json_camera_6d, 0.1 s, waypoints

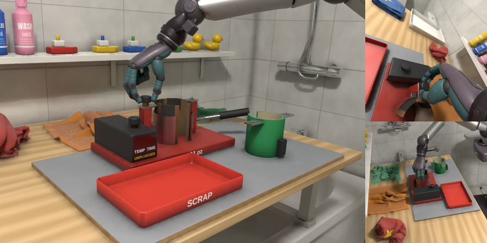R -91 -60 841, -2 96 28, -97 5 -25, 22, tips 15 28 124, 23 64 125, 6 65 125, -10 42 57, -22 42 51. Camera 324, 4 -96 -26
{"arm": {"position": [-0.091, -0.060, 0.841], "rotation": [0.250, 0.277, -0.928, -0.968, 0.051, -0.246], "gripper": 0.022, "thumb": [0.015, 0.028, 0.124], "index": [0.023, 0.064, 0.125], "middle": [0.006, 0.065, 0.125], "ring": [-0.010, 0.042, 0.057], "little": [-0.022, 0.042, 0.051]}}

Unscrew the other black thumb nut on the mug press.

{"arm": {"position": [-0.091, -0.062, 0.843], "rotation": [0.874, 0.164, -0.457, -0.484, 0.214, -0.848], "gripper": 0.008, "thumb": [0.015, 0.041, 0.120], "index": [0.023, 0.060, 0.124], "middle": [0.006, 0.060, 0.123], "ring": [-0.010, 0.043, 0.056], "little": [-0.021, 0.042, 0.051]}}
